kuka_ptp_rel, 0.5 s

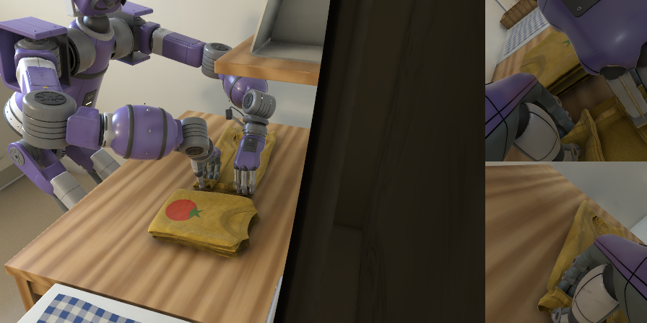R joints 115 46 -97 89 124 -59 -72, 504 -110 18, -1 7 -100, -18 98 7, 19, tips 14 28 124, 21 63 125, 4 62 125, -12 63 121. L joints 114 7 -92 54 107 -53 -42, 611 -92 18, 0 1 -100, -18 98 1, 14, tips 15 -31 124, 21 -59 126, 4 -60 125, -13 -60 122. Torso joints 323. Base. Camera 939 -919 592, -32 81 -49, 92 39 3

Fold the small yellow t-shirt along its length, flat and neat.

R: PTP_REL {A1 -0.07, A2 -0.63, A3 0.01, A4 0.41, A5 -0.49, A6 0.60, A7 1.00}
R: GRIP(0.0)
R: SET_thumb({thumb_x 0.1, thumb_y 3.3, thumb_z -0.5})
R: SET_index({index_x 0.0, index_y -5.9, index_z 0.1})
R: SET_middle({middle_x 0.0, middle_y -6.7, middle_z -0.1})
R: SET_ring({ring_x 0.0, ring_y -6.1, ring_z 0.1})
L: PTP_REL {A1 -0.08, A2 1.00, A3 0.09, A4 1.09, A5 -0.18, A6 0.02, A7 0.11}
L: GRIP(0.0)
L: SET_thumb({thumb_x 0.1, thumb_y -6.5, thumb_z 0.2})
L: SET_index({index_x 0.2, index_y 9.5, index_z -0.6})
L: SET_middle({middle_x -0.1, middle_y 7.6, middle_z 0.5})
L: SET_ring({ring_x 0.0, ring_y 7.6, ring_z 0.1})
